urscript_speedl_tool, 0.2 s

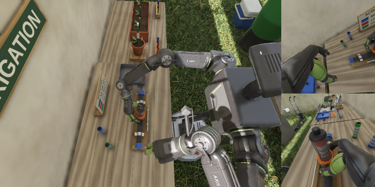R 2 885 281, 67 71 -23, -33 1 -94, 70, tips 15 4 124, 24 89 125, 7 90 125, -10 40 66, -22 39 60. L 84 621 58, 0 100 0, 98 0 18, 75, tips 15 -2 124, 24 -92 126, 6 -92 126, -10 -40 66, -21 -39 59. Base. Camera 983, 1 90 44, 100 -1 0

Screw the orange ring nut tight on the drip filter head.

speedl(in_tool([0.002, 0.001, 0.003, 0.04, 0.01, -0.08]), a=5) # right
rq_move(69) # right
set_thumb([0.000, 0.000, 0.000]) # right
set_index([0.000, 0.000, 0.000]) # right
set_middle([0.000, 0.000, 0.000]) # right
set_ring([0.000, 0.000, 0.000]) # right
set_little([0.000, 0.000, 0.000]) # right
speedl(in_tool([0.000, 0.002, -0.001, 0.00, 0.00, 0.00]), a=5) # left
rq_move(55) # left
set_thumb([0.000, 0.000, 0.000]) # left
set_index([0.000, 0.000, 0.000]) # left
set_middle([0.000, 0.000, 0.000]) # left
set_ring([0.000, 0.000, 0.000]) # left
set_little([0.000, 0.000, 0.000]) # left
set_base([0.000, 0.000, 0.00])
